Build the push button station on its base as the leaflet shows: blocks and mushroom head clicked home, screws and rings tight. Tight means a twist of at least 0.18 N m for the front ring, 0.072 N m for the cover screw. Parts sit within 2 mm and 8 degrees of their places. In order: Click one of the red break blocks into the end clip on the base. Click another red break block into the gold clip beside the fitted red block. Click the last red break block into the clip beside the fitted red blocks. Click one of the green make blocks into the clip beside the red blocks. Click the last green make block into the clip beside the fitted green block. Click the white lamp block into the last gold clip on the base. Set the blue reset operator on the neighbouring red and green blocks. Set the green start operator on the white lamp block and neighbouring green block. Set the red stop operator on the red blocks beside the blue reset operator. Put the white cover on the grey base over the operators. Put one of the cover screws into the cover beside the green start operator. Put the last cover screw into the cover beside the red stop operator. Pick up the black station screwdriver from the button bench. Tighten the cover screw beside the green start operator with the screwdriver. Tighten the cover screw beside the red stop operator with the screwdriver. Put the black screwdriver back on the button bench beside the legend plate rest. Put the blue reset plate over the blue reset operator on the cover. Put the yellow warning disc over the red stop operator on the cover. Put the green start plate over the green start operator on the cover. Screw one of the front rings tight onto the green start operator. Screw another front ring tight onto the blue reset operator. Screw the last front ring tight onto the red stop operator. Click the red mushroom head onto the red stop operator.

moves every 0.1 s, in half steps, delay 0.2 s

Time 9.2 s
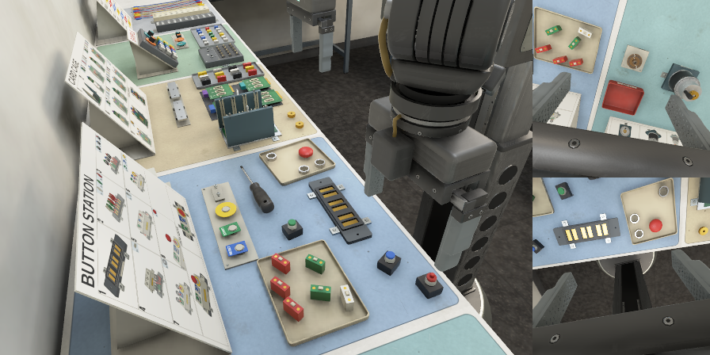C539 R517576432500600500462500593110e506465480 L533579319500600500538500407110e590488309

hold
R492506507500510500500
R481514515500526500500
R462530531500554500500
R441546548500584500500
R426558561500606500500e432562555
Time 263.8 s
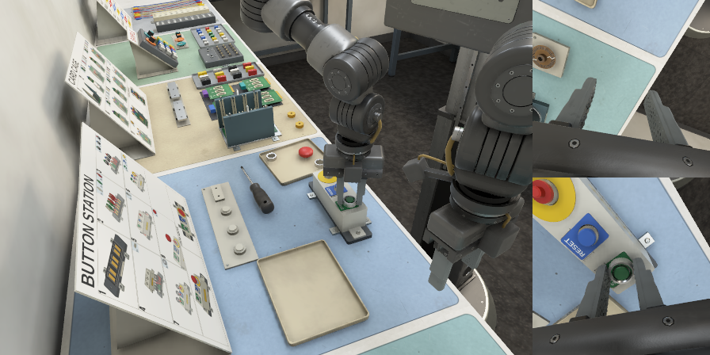C539 R534639394500600500596500474027e497545435 L558616329500600500587500549056e607519306

R498500500500626500500e502494496
R498500500500626502500
R498500500500626502500e502498498
R498500500500626500500e500500500
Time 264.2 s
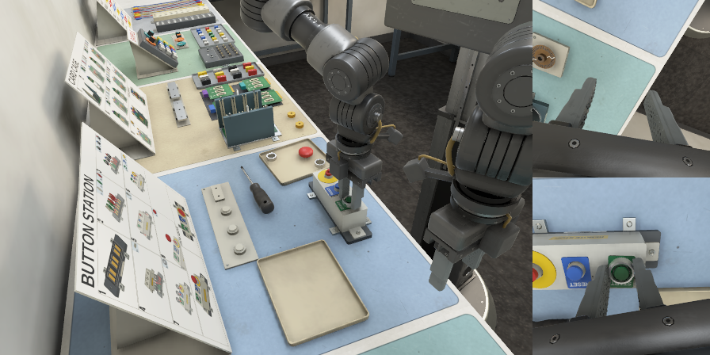C539 R534639394501600500540500408027e497545435 L558616329500600500587500549056e607520306

R498500500500626500500e500496500
R498500502500626500500e500500500
R498500502500626500500e500500500
R498500502500626500500e500502500
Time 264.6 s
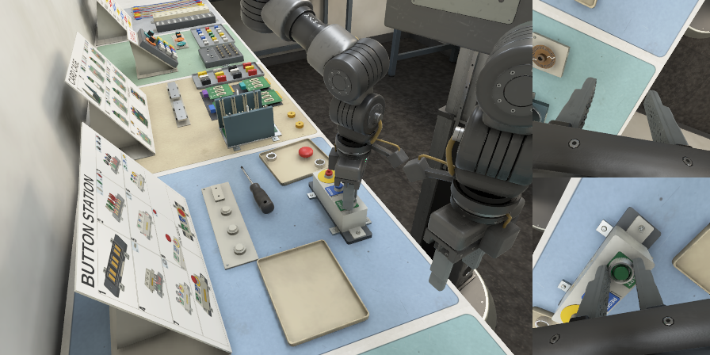C539 R534639394500600500454500411027e497545435 L558616329500600500587500549056e607519306

R498500502500626500500e500500500
R498500502500626500500
R498500502502626500500e498518506
R498500502502618500510e500502500
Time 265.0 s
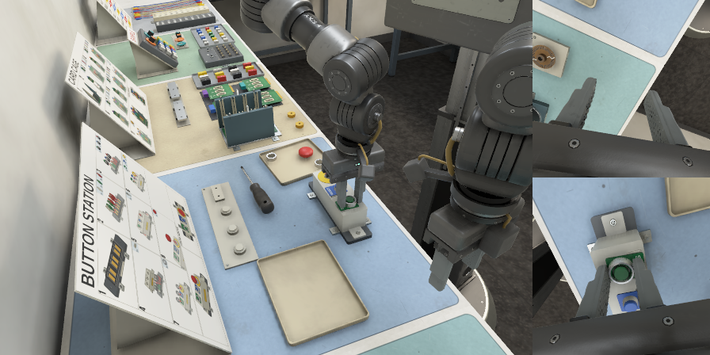C539 R534640394500600499402500480027e497545436 L558616329500600500587500549056e607519306

R500500502500576500500
R500500502500530500500
R500500502500506500500
R500500500500492500500
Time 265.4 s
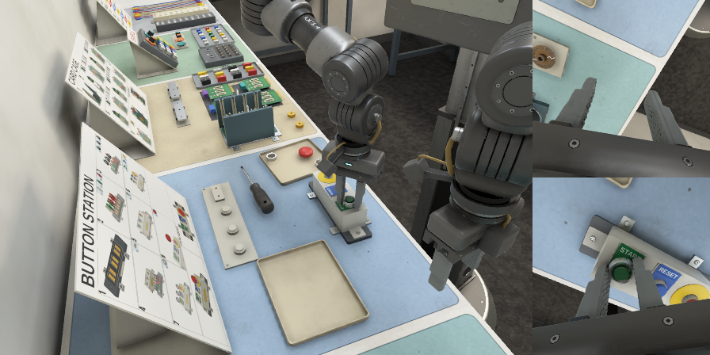C539 R534640394500600500416500554028e497547436 L558616329500600500587500549056e607520306

R500500500500450500500e503480492
R500500500500406500500
R502498500500380500500
R502500500500376500500
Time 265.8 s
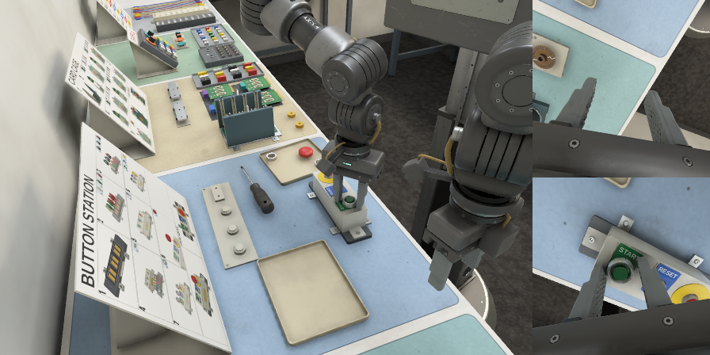C539 R534640394500600500411500545037e497546436 L558616329500600500587500549056e607520306

R500498500500376500500e509466485
R500500502500376500500
R500498500500376500500e511462487
R500498500500376500500
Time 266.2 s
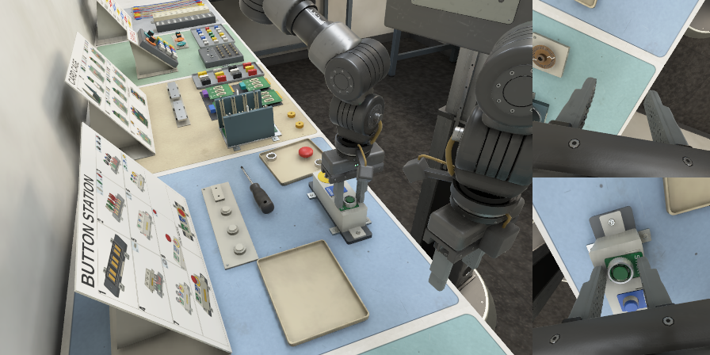C539 R534640394500600500408500462037e499540433 L558616329500600500587500549056e607520306

R500500500500376500500e504488498
R500502500500374500500e498504502 Le504508498
R500500500500374498500
R500498500500382500483e500498502
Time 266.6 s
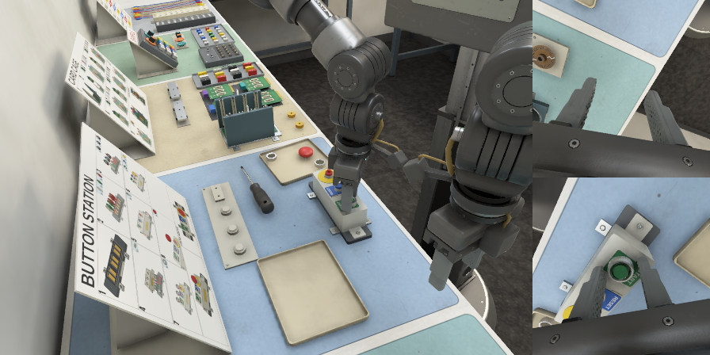C539 R534640394500600500471500404037e501534431 L558616329500600500587500549056e607520306

R502502502500424500500
Re494508506
hold
R498500500500506500500
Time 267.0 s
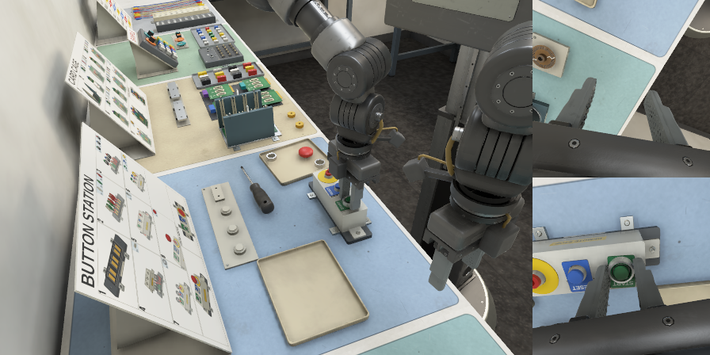C539 R534640394500600500545500411028e500535431 L558615329500600500587500549056e607520306

R500500500500540500500
R500500500500578500490
R500500500500598500500
R498500500500602500500
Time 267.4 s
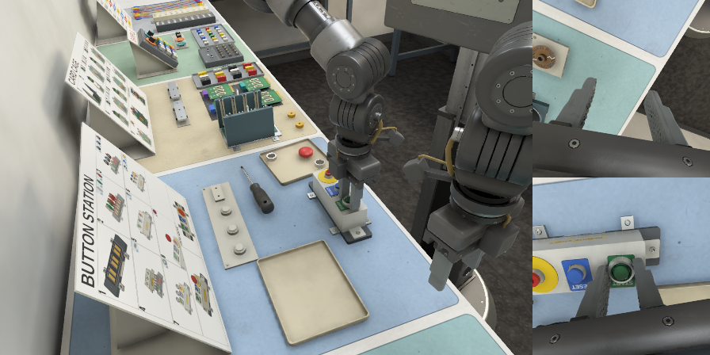C539 R534640394500600500537500407027e500536432 L558616329500600500587500549056e607520306

R498500500500602500500
R498500500500600500500e495520508
R500500500500600502500
R500500500500602502500e498518506
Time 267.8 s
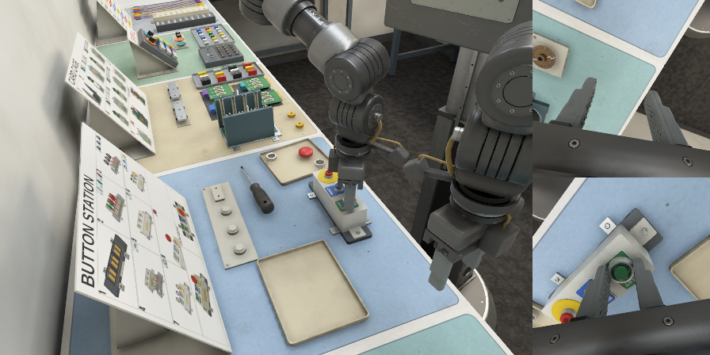C539 R534640394500600500468500405027e498542434 L558616329500600500587500549056e607520306

R498500500500602500500e500502500
R498500500500600500500
R498500500500596500500e500502500
R498500500500584500500e500498500
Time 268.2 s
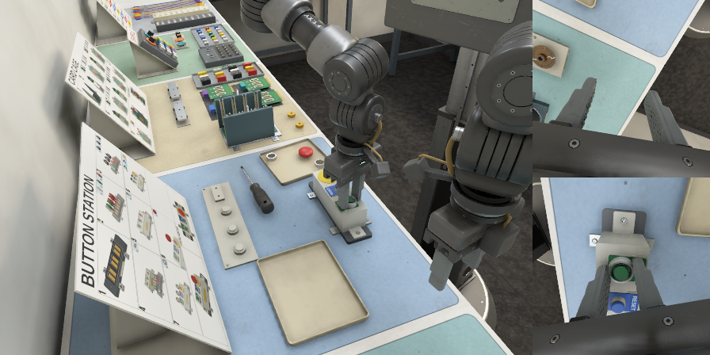C539 R534640394500600500414500449027e497545435 L558616329500600500587500549056e607520306

R498500500500554500500
hold
hold
hold
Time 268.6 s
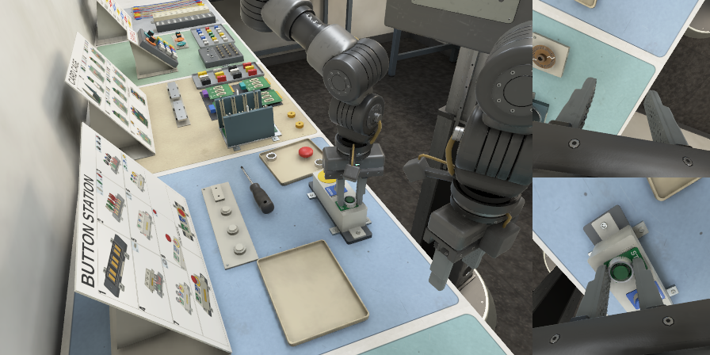C539 R534640394500600500400500501027e497545435 L558616329500600500587500549056e607520306

R498500500500504500511
hold
hold
hold
R502490500
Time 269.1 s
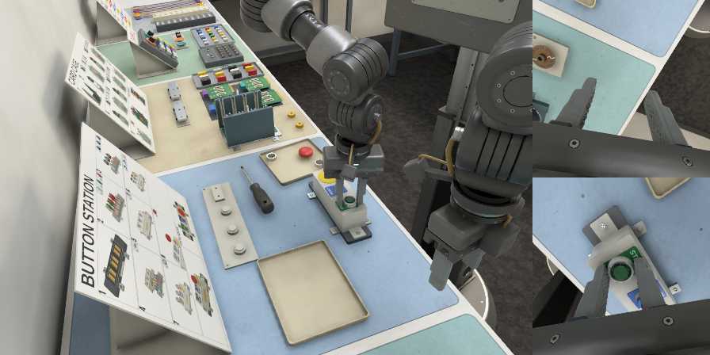C539 R534640394500600500400500504037e497545436 L558616329500600500587500549056e607520306

R502472500
R499458510500480500496
R496456528500444500500e481452513
R493466545500414500500e477450518
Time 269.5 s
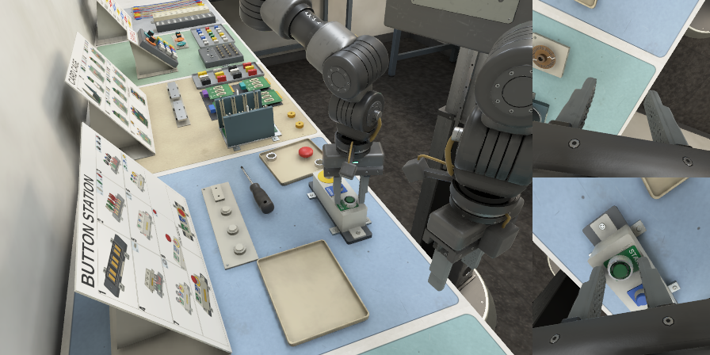C539 R534638394500600500400500505038e497544436 L558616329500600500587500549056e607520306

R490482555500394500500e476458524
R490492561500386500500
R488494561500384500500
R490498561500382500500
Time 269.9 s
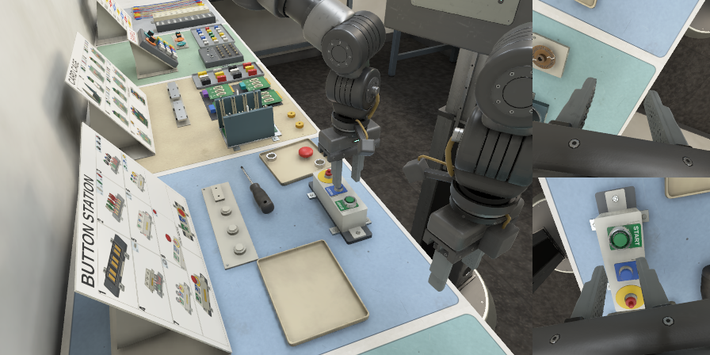C539 R533631400500600500407500462034e493535439 L558616329500600500587500549056e607521306

R490498559500382500500
R490498559500382500500e484478525
R492500561502382500500
R492500561500382500500
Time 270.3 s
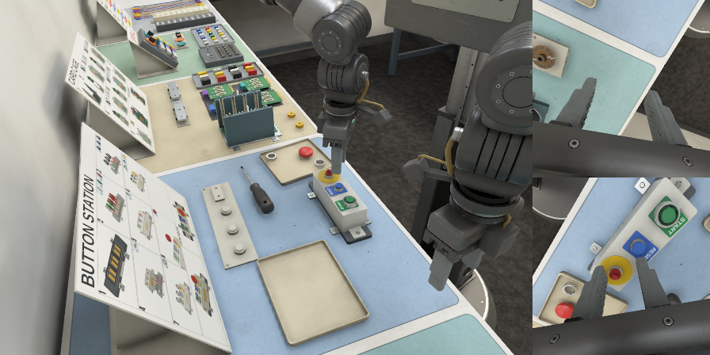C539 R530630414500600499475499403034e487530446 L558616329500600500587500549056e607520306

R490502559500382500500
R488506561500380500500
R490510561500382500500e482500531
R490516561500382500500
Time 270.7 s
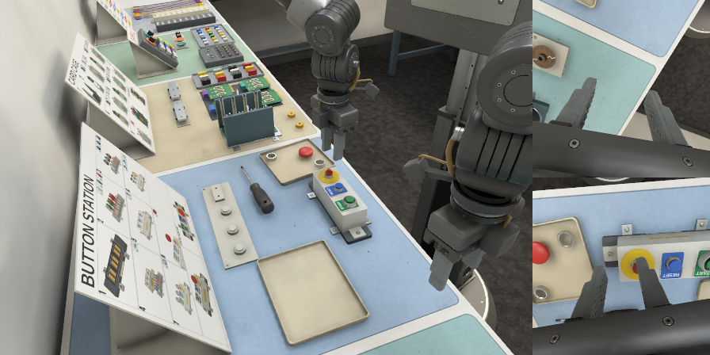C539 R528630426500600500555500417034e483528452 L558616329500600500587500549056e608520306

R490522559500382500500
R490536559500384500500
R492556557500388500500e478574558
R493564547500412500500e487580551
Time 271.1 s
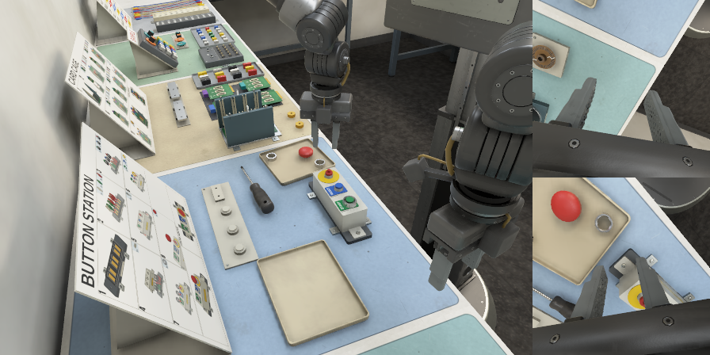C539 R526632437500600500597500475034e479530459 L558616329500600500587500549056e607520306

R496560528500448500500e494568536
R499540510500478500500
R500518500
hold
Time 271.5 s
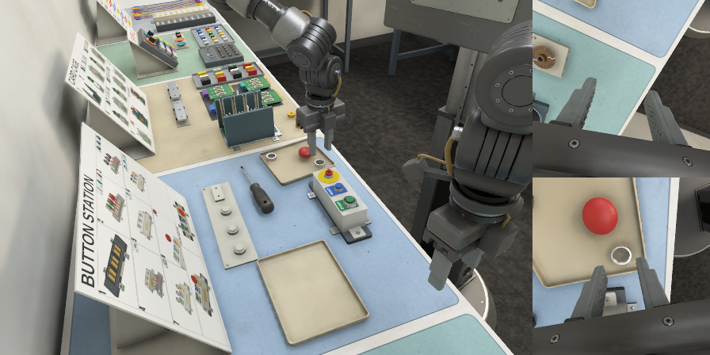C539 R524643448500600500591500543034e476544469 L558616329500600500587500549056e607520306

hold
hold
R500514500
R500528500e503536514
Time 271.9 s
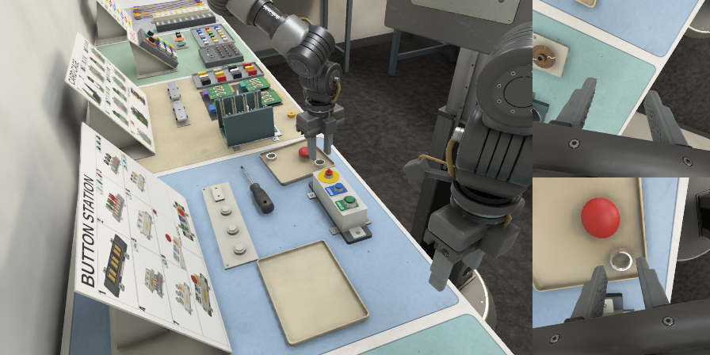C539 R524647448500600500588500547034e476546470 L558616329500600500587500549056e607520306

R502534500e503548522
R500530502e507542518
R500520502e505522508
R500508500e502508502
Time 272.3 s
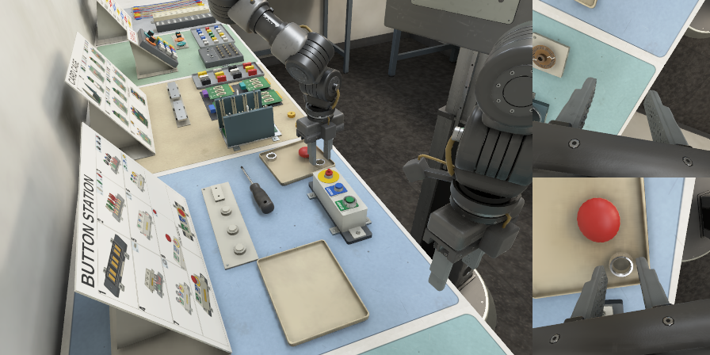C539 R524651448500600500588500547034e476552472 L558616329500600500587500549056e607520306

Re500502502
R502498500500500500486
R500500500
hold
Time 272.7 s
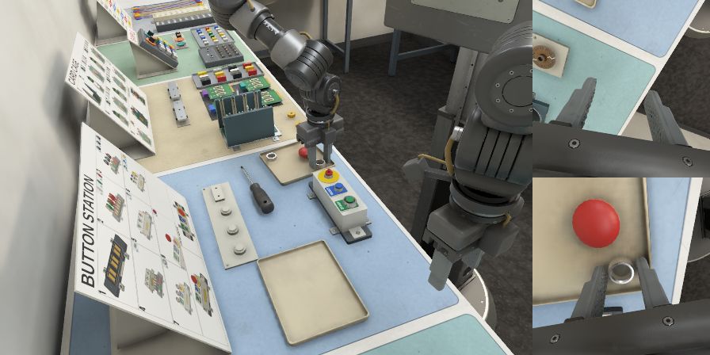C539 R524654448500600500588500547034e476555473 L558616329500600500587500549056e607520306

hold
hold
hold
R500484500500500500490
R500462498500498500500
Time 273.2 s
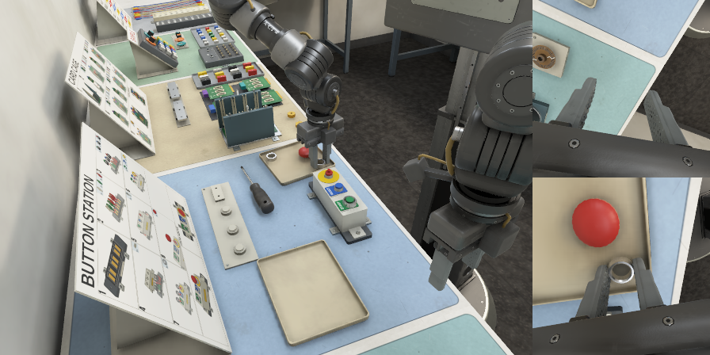C539 R524654448500600500588500547027e476555473 L558616329500600500587500549056e607520306

R501430490500488500500
R504408476500474500500
R507408449500444502500
R509424425502416502500
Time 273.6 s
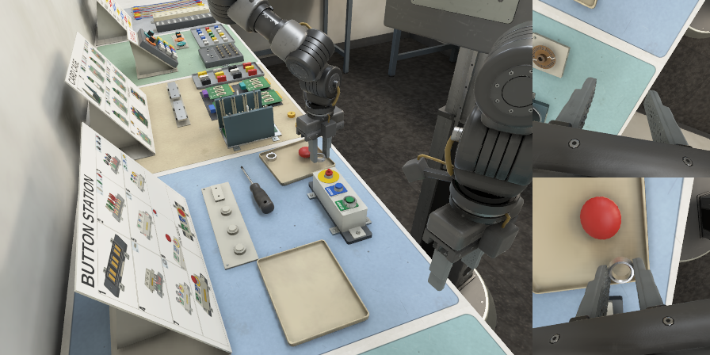C539 R524647447500600500587500550027e476549472 L558616329500600500587500549056e607520306

R512450409502398500500e529440426
R512474405500394500500
R512492405500392498500
R512500405500392498500
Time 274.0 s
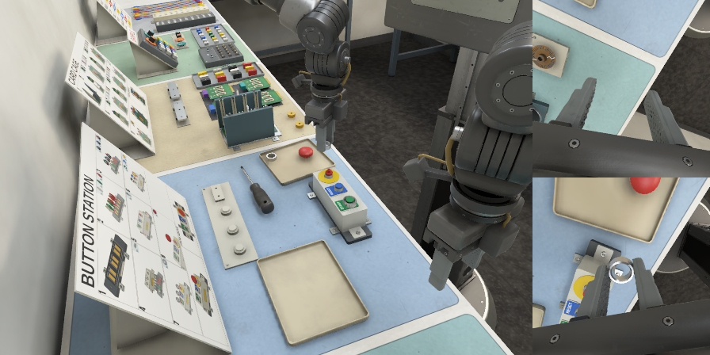C539 R526631434500600500550500587027e479534459 L558616329500600500587500549056e607520306

R510508407498394500500
R510514415498402500500
R508524443500432500500
R504528472500464500500
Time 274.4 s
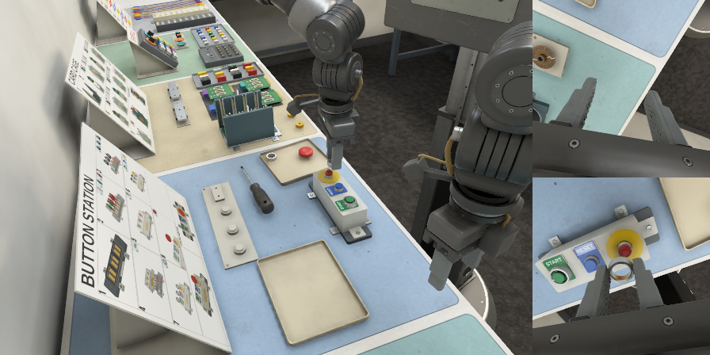C539 R529631414500600500476500597027e487531446 L558616329500600500587500549056e607520306

R499520492
hold
R500500502498500500500
hold
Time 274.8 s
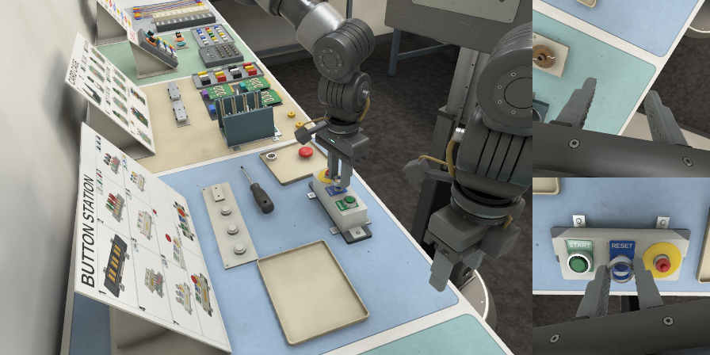C539 R530635406500600501446499584027e491534440 L558616329500600500587500549056e607520306

hold
R502502500
R502508500
R502516502
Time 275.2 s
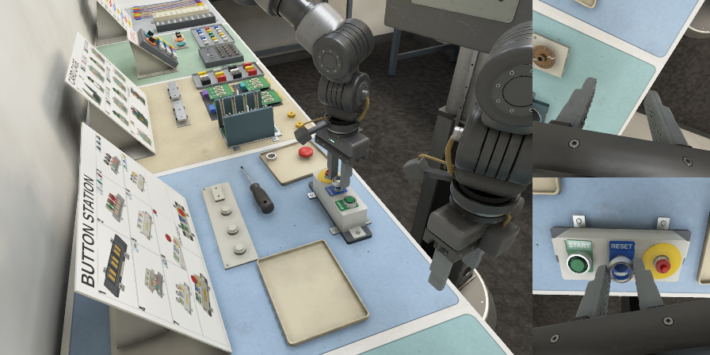C539 R530635406500600500446500584027e491534441 L558616329500600500587500549056e607520306

R500522502
R500516500
hold
hold
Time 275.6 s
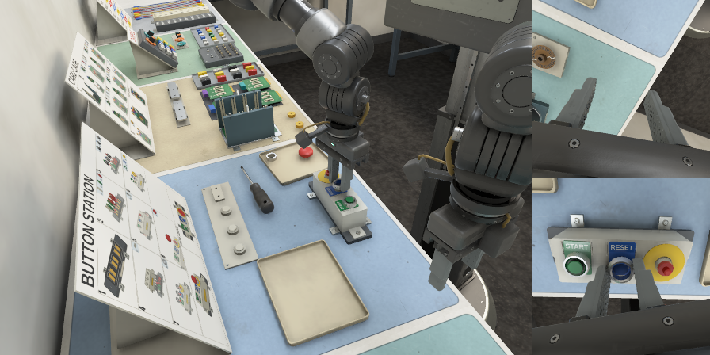C539 R530638406500600500446500584027e492536440 L558616329500600500587500549056e607520306

R500502500500550500500e498504502
R500502500500598500500
R500502500500624500500
R500502500500628500500
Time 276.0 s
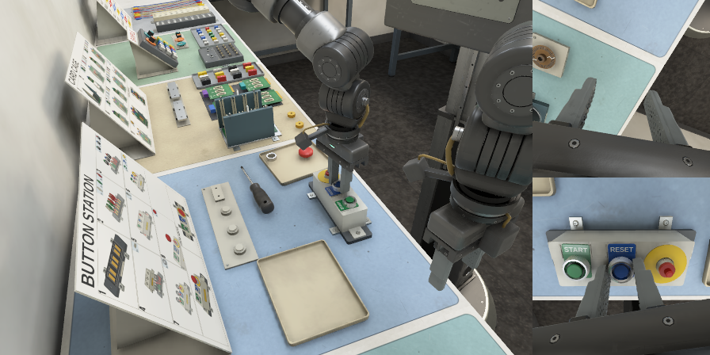C539 R530639406500600500456500590027e492537440 L558616329500600500587500549056e607520306

R500502500500628500500
R500502498500628500500
R500502498500626500500e498510504
R500502498498628500500e500504502
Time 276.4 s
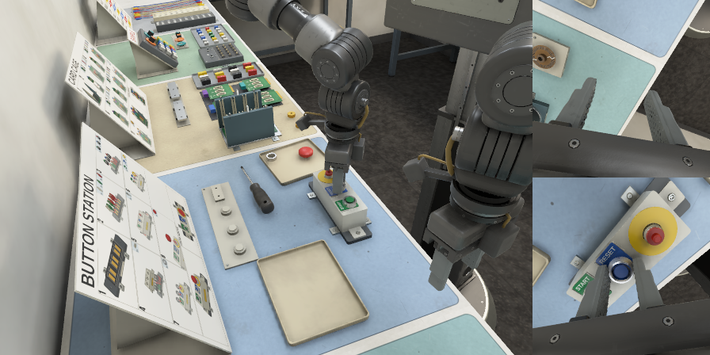C539 R530639406500600500531500595027e490542442 L558616329500600500587500549056e607520306

R500502498498628500500e498506504
R500502498500628500500e500500500
R498502500500628500500
R498502500500628500500e502500498
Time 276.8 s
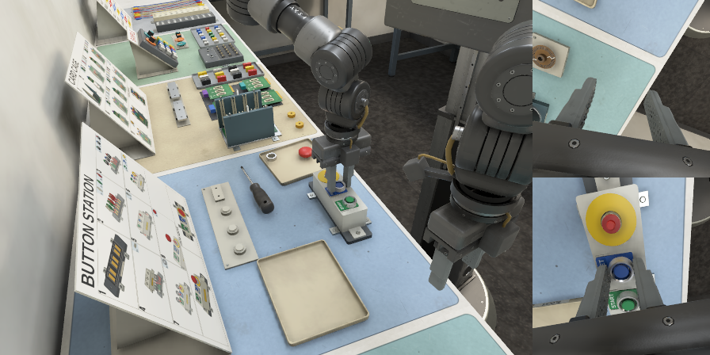C539 R530639406500600500597500526027e490544443 L558615329500600500587500549056e607520306

R498502500500626500500e500498500
R498502500500626500500
R498502500500628500500e502500498
R498502500500628500500
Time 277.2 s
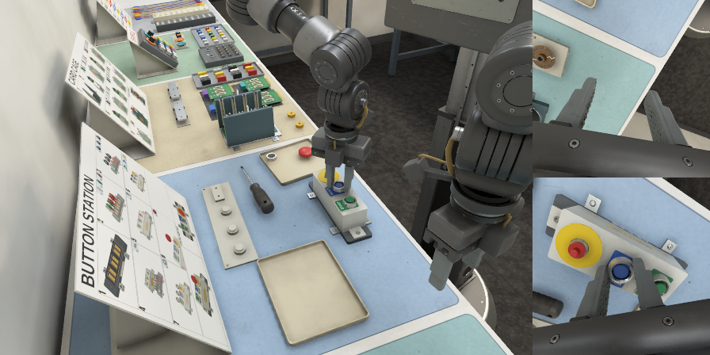C539 R530639406500600500580500440027e490544443 L558616329500600500587500549056e607520306

R498502500500626500500e502500498
R498502500500628500500e502498498
R498502502500626500500e502498498
R498502502500626500500e502492496
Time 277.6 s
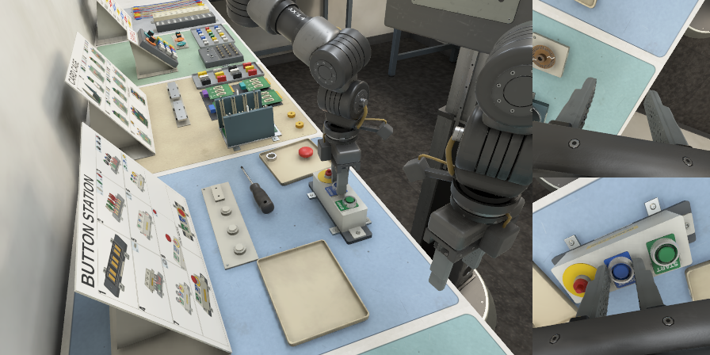C539 R530639406500600500503500400027e490545444 L558616329500600500587500549056e607520306

R498502502500626500500
R498502502502626500500e502502498
R500502502502628500500e502502498
R500502502500628500500
